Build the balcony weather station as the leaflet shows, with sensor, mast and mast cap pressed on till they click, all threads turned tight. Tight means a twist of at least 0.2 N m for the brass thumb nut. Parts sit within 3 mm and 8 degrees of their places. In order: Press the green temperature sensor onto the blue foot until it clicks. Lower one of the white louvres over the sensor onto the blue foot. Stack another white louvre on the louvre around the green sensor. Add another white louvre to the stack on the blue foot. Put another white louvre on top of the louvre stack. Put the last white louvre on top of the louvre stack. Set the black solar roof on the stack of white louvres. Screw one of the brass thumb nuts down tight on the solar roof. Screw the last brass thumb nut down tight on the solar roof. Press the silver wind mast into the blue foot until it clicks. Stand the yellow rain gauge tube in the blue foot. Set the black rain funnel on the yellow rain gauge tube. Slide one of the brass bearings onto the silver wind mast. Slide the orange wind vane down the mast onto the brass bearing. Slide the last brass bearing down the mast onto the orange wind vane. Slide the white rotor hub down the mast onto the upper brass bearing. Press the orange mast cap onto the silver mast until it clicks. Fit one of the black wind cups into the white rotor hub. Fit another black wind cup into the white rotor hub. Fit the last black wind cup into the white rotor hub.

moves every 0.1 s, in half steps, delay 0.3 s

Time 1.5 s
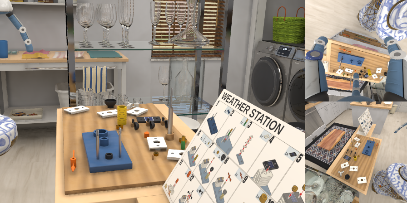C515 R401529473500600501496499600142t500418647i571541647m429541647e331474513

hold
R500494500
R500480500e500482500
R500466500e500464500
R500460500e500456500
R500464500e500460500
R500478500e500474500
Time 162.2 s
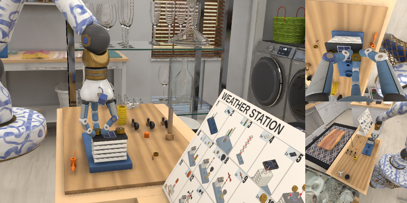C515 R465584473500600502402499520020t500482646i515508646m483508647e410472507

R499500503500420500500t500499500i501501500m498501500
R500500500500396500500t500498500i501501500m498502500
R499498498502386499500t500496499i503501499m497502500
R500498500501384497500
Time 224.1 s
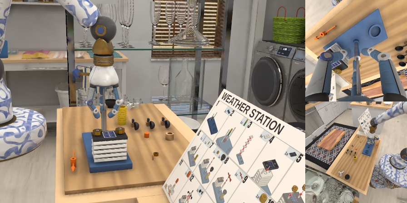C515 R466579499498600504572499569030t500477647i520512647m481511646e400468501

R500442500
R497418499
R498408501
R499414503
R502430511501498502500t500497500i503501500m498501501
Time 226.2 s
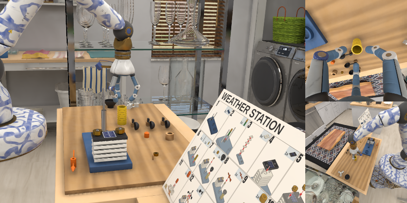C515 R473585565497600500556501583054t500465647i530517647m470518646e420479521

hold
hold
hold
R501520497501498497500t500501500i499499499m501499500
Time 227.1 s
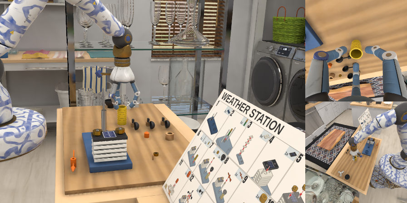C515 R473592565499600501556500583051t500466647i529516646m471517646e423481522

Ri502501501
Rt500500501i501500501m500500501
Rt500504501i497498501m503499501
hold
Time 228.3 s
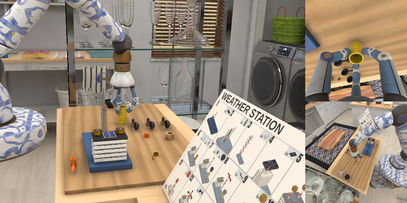C515 R474595565499600501556500583033t500475647i522513647m480512647e424482523

Ri488492494
hold
hold
R499482498
R497466492
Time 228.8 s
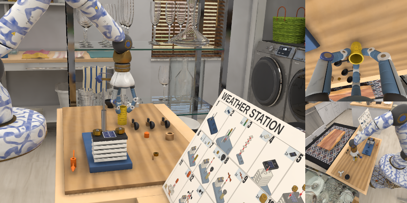C515 R474596565499600501556500583031t500477647i520512647m480512647e424482523

R489454466
R481450438
R473450412m512493494
R466456397t500512495i486491493m513492493
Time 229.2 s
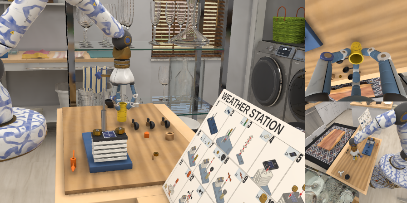C515 R473591564499600501556499583031t500477647i520512647m480512647e423481522

R464466388t500513494i484490492m515491492
R464476384t500514494i483489491
R466490395498500501500
R471502408
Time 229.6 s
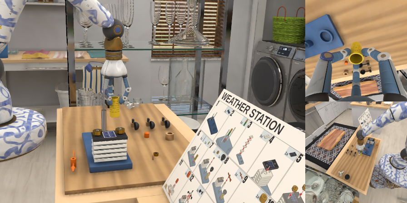C515 R467581544500600502556499583030t500477647i520512647m481511646e410472513

R480516436
R489524464
R497522485t500512495i486491493m512492494
R499516496t500510496i488492494m510493495
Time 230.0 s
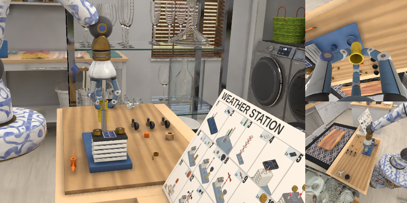C515 R461580523501600502556498583030t500477647i520512647m481512646e398467507

R500510500
hold
hold
hold
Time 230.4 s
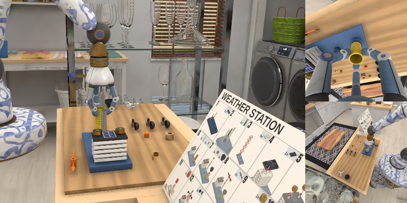C515 R460584520500600501556499583030t500477647i520512647m480512646e399467506

R498508501500502500500
R499518503
R499518503
R500514500
R499508498
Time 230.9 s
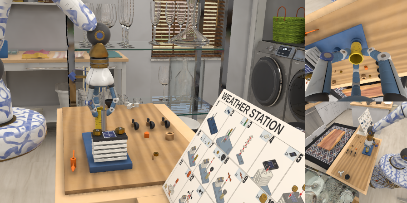C515 R460585520500600501556499583031t500477647i520512647m480511646e400468506

R500504500
hold
R500500500
hold
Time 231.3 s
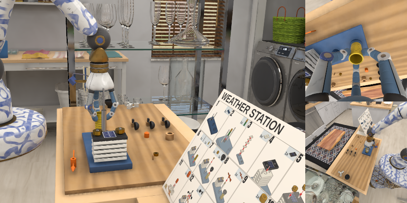C515 R460588520500600501556499583031t500477647i520512647m480511646e402469505

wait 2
R500506500
R500512500
R500512500
R500508500
R500504500
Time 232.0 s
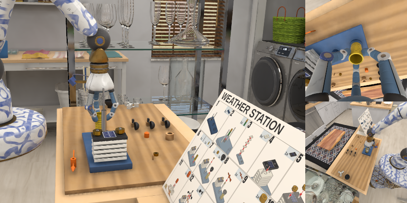C515 R460589520500600501556499583031t500477647i520512647m480511646e403469505

Rm511492494
Rt500512495i486491493m513491493
Rt500513495i485490493m515491493
Rt500511496i488492495m512493495
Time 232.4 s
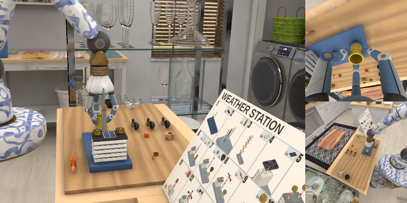C515 R460591520500600501556499583030t500477647i520512646m480511646e404469505

Rt500504499i496497499m504497499
Rt500499500i501500500m499500500
Rt500498500i501501500m499500500
Rt500498500i501501500m498501500
Rt500498500i502501500m498501500
Rt500495500i505503500m495503500
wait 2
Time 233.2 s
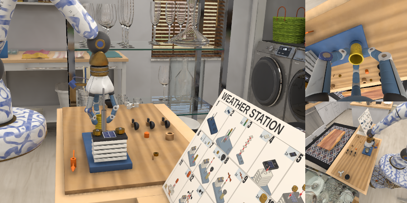C515 R460591520500600501556499583035t500474647i522513647m478513646e404469505

hold
hold
hold
R500476500
R499452503
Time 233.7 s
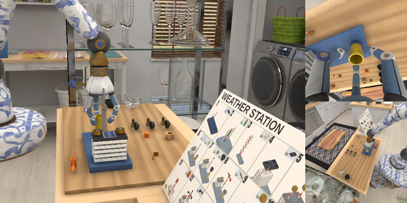C515 R460591520500600501556499583045t500469647i527516647m474515646e404469505

R499444516
R498448533t500498499i502501499m498501500
R499460569t500492499i507503499m493504500
R495472603t500487500i511506500m489507500
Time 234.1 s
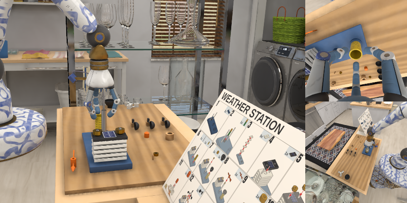C515 R460584521500600501556499583046t500469647i527516647m474515646e401468506

R495484623
R495494627
R498502628501500502500
R496506629
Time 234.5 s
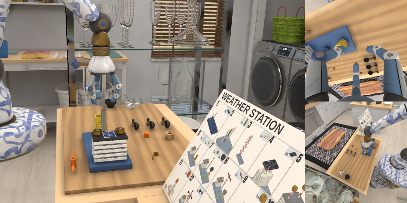C515 R459576538500600500556500583063t500460646i534520647m466520647e397467509

R496510629m499500500
R495514627502500499500
R496518624
R495520627
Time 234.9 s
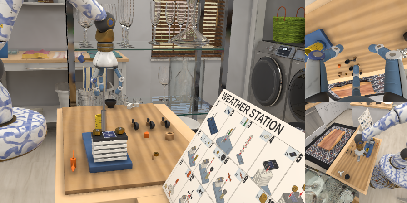C515 R458577566499600500556501583071t500456647i538522647m462522646e406471517

R495526627
R497532626
R497540616
R497546602
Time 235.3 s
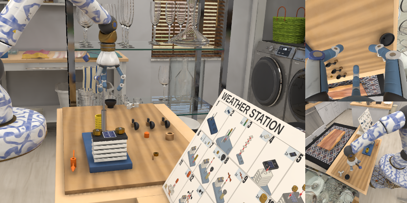C515 R456581593498600499557502582072t500456647i538522647m462522646e416479531

R499546569
R501544540
R501534516
R502520503
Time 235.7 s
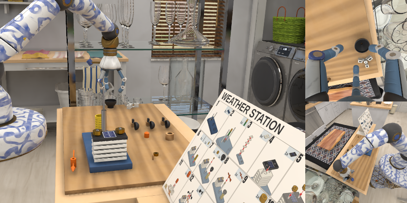C515 R455590616498600499557502582072t500456647i538522647m462522646e422492548

R502510499
R502506499
hold
hold
